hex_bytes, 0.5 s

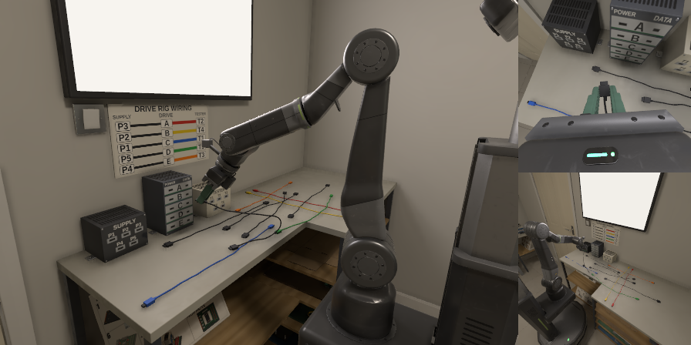R -164 296 832, -56 81 16, 28 0 96, 19. Base. Camera 459, 0 25 97, 100 -2 0

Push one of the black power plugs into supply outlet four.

8C1560B237557908F8FEE800800800
